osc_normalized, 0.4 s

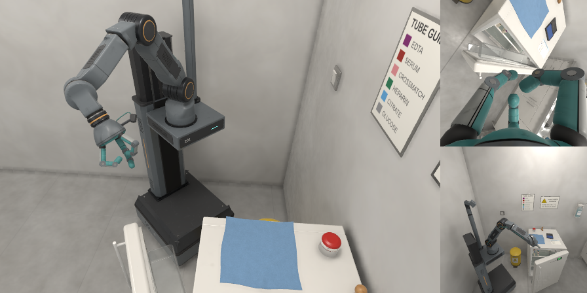R 428 -432 1124, 60 17 -78, 72 -54 44, 9, tips 0 0 147, 16 9 108, -16 9 108. Camera 1100 -665 1713, -59 53 -62, 66 75 2

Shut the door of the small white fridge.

[0.172, -0.384, -0.428, -0.182, -0.016, 0.066, 0.87, 0.000, 0.000, 0.000, 0.000, 0.000, 0.000, 0.000, 0.000, 0.000]
